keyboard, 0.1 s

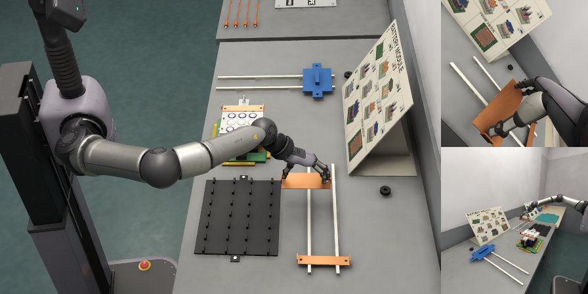R 115 1149 1136, 2 100 -1, 100 -2 -4, 81, tips 17 -13 102, 17 88 104, 4 102 103, -11 89 102. Base. Camera 1263, -6 67 74, 100 9 0

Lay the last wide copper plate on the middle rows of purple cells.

> a12 r5 w21
